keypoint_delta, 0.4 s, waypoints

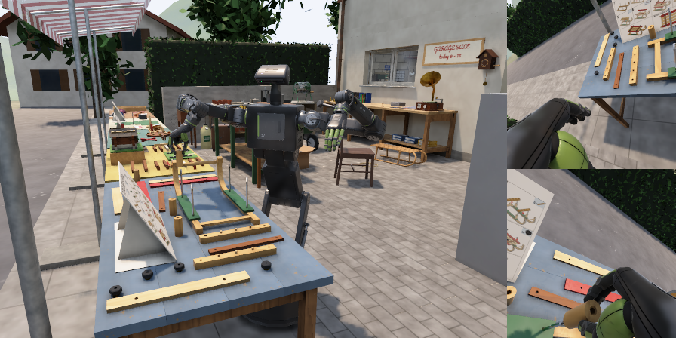R -350 333 1597, 0 100 1, -100 0 -3, 22, tips 15 28 124, 23 65 125, 6 65 125, -10 43 56, -22 42 51. L 332 281 1464, 0 100 0, 47 0 88, 96, tips 15 12 123, 21 -106 124, 4 -106 125, -13 -107 122, -28 -104 102. Base. Camera 592, 0 25 97, 100 0 0

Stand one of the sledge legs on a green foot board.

R506504495485500498515500499t501528489i499486495m500484493r500499500l501499501 L500500500 B500500500
